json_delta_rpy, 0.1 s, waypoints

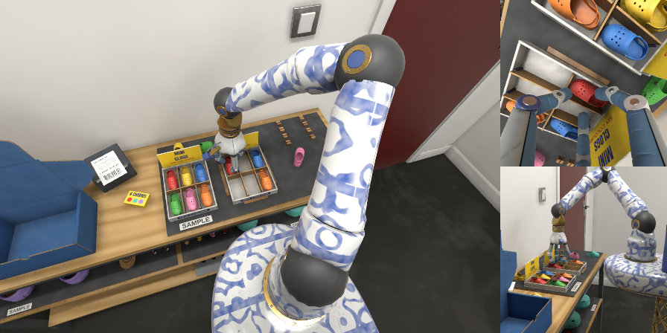R 471 54 70, 1 4 -100, 100 1 1, 40, tips 0 -28 147, 24 14 147, -24 14 147. Base. Head -17 56. Camera 8 130 733, 53 -16 -83, -29 -96 0

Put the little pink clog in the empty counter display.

{"arm": {"position": {"x": 2.0, "y": -10.5, "z": 14.8}, "rotation": {"roll": -0.9, "pitch": -2.3, "yaw": 6.0}, "thumb": {"thumb_x": 0.0, "thumb_y": -0.1, "thumb_z": 0.0}, "index": {"index_x": 0.2, "index_y": 0.0, "index_z": 0.0}, "middle": {"middle_x": -0.1, "middle_y": -0.2, "middle_z": -0.1}}, "base": {"forward": 0.8, "left": 0.1, "turn_left": 0.0}, "head": {"pan": 0.1, "tilt": -0.2}}
